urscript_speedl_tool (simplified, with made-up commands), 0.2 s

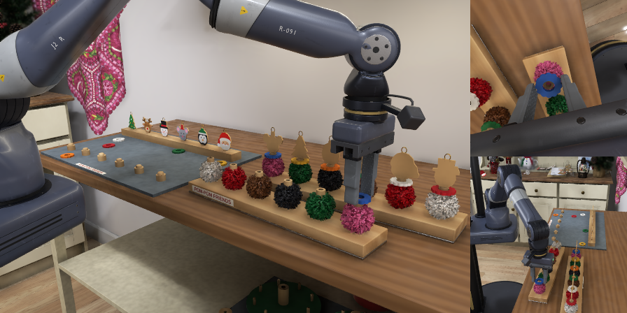R 192 255 628, -1 100 0, -71 -1 -70, 38. Base. Camera 348, -1 29 96, 100 3 0

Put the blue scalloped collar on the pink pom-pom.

speedl(in_tool([0.001, 0.000, 0.023, 0.00, 0.00, 0.00]), a=5)
rq_move(178)
set_base([0.000, 0.000, 0.00])
